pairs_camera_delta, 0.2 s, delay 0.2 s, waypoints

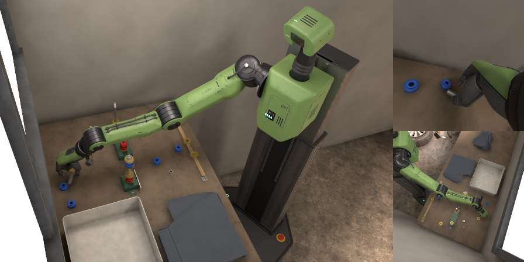R -483 168 1507, -11 73 67, -99 -11 -5, 17, tips 15 24 124, 15 70 126, 6 43 74, -10 40 66. Base. Camera 2109, 11 -68 -73

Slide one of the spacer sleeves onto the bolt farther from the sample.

position x=+0 y=+3 z=+3 rotation rx=+0.1 ry=+0.1 rz=+0.2 grip=+1 thumb thumb_x=+0 thumb_y=+0 thumb_z=+0 index index_x=+0 index_y=+0 index_z=+0 middle middle_x=+0 middle_y=+0 middle_z=+0 ring ring_x=+0 ring_y=+0 ring_z=+0
